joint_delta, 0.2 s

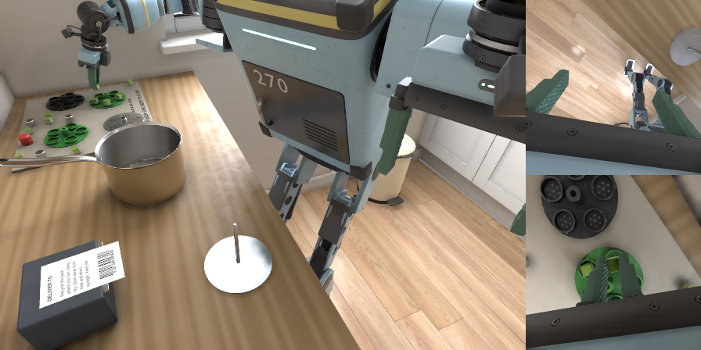R joints 123 121 -104 108 -109 73 -141, 244 -694 63, 20 -24 -95, -75 -66 1, 16. L joints 23 122 19 121 127 -89 36, 343 369 303, 0 0 -100, 0 -100 0, 110. Torso joints 441. Base. Camera 626 392 506, -57 -52 -64, -67 74 -1

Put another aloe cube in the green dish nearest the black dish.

R495497479495493476506499 B500500500
